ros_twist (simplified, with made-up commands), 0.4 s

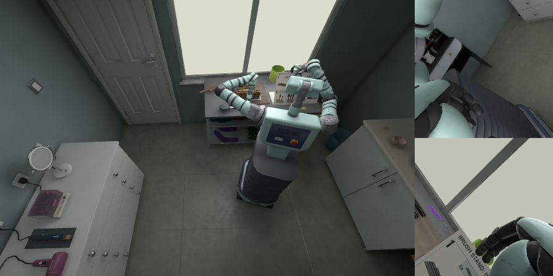R 584 -9 1107, 20 13 -97, 81 54 24, 30, tips 13 18 104, 18 61 105, 4 61 106. L 317 293 953, -2 -6 -100, 100 6 -2, 18, tips 14 -18 91, 14 -61 92, 5 -37 62. Base. Camera -790 270 1996, 53 19 -82, 29 -96 -4

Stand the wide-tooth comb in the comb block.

right_twist: {linear: {x: 0.005, y: 0.000, z: -0.002}, angular: {x: 0.00, y: 0.00, z: 0.00}}
right_gripper: {position: 0.030}
right_thumb: {thumb_x: 0.000, thumb_y: 0.000, thumb_z: 0.000}
right_index: {index_x: 0.000, index_y: 0.000, index_z: 0.000}
right_middle: {middle_x: 0.000, middle_y: 0.000, middle_z: 0.000}
left_twist: {linear: {x: 0.004, y: 0.000, z: -0.001}, angular: {x: 0.00, y: 0.00, z: 0.00}}
left_gripper: {position: 0.018}
left_thumb: {thumb_x: 0.000, thumb_y: 0.000, thumb_z: 0.000}
left_index: {index_x: 0.000, index_y: 0.000, index_z: 0.000}
left_middle: {middle_x: 0.000, middle_y: 0.000, middle_z: 0.000}
cmd_vel: {linear: {x: -0.021, y: -0.001}, angular: {z: -0.074}}
